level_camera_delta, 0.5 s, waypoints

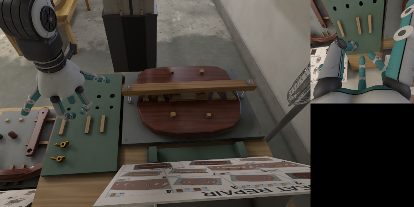R -216 421 314, -1 100 -1, 52 0 -85, 33, tips 0 -28 147, 113 -37 129, 14 19 147, -13 19 147, -112 -36 129. Base. Camera 1435, 0 79 61, 100 -1 0

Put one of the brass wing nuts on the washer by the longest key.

R461517456501527500492t500506500i500500499m498497500r501498500l499500500 B500500500
